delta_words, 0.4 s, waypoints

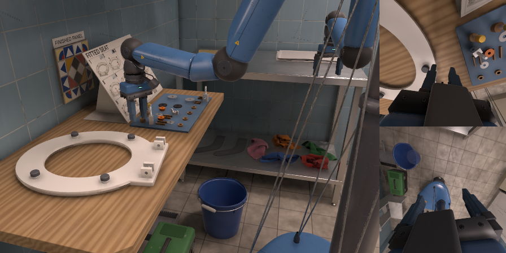R 600 397 1395, 0 100 0, 99 0 13, 94. L -183 429 1014, -1 100 0, 77 0 64, 32. Base. Camera 509, -1 42 91, 100 2 0

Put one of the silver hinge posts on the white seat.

R right 0 L right 31 up 22 away 93 cw 3 B500500500
